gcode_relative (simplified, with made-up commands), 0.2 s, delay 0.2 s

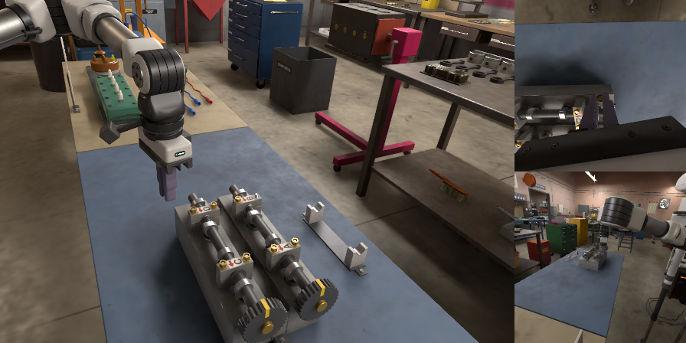R 600 -224 134, 0 0 -100, 1 100 0, 9. Base. Camera 357 -744 530, 56 64 -52, 77 -63 6

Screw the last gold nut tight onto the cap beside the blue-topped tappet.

G91 G1 X31.1 Y-17.2 Z6.6 A0.1 B-0.4 C14.7 S0.0
